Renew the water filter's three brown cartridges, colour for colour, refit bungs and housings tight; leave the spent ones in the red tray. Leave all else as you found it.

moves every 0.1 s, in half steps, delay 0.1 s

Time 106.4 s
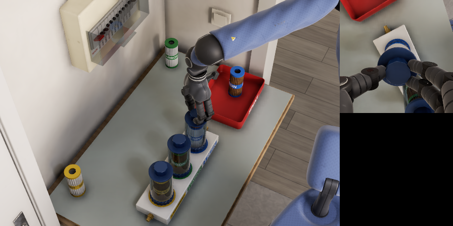C550 R513843538500600500544500410032t500473676i515528678m485526678e618727551

R502498498500598502500
R502498496502600502500e504520518
R502498498500602502500
R502498496500602500500e500520518
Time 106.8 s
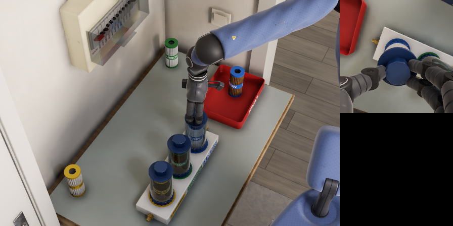C550 R513843538500600500474500403032t500473676i515528678m485526678e619731554

R502498496500602500500
R500498496502594500500e500502502
R500498496500578500500e502484488
R500496496500562500500
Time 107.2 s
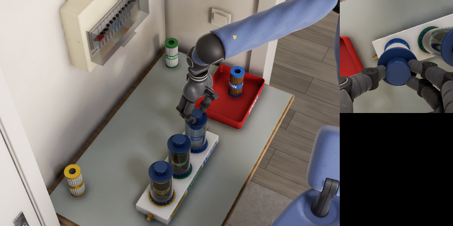C550 R513843538500600500418500443032t500473676i515528678m485526678e619734556

R500496496500548500500
R500498496502538500500e502506504
R500496496502530500500
R498496498500522500500i500482495
